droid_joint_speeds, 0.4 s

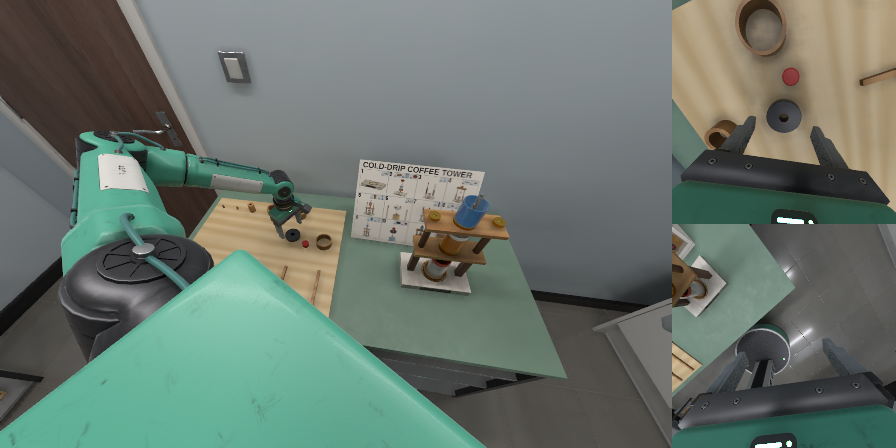R joints 109 64 -95 118 -77 96 -125, 487 -311 1148, 0 0 -100, 0 -100 0, 110. L joints 66 80 -99 100 79 -58 -66, 450 534 807, 1 -1 -100, -100 -1 -1, 81. Torso joints 689. Base. Head 38 49. Camera 115 49 1477, 51 41 -76, 62 -78 0

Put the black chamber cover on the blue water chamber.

[0.00, 0.00, 0.00, 0.00, 0.00, 0.00, 0.00, 0.00, 0.07, -0.10, -0.25, -0.11, -0.01, 0.17, 0.03, 0.26, 0.000, 0.000, 0.000, 0.000, 0.00, 0.00]
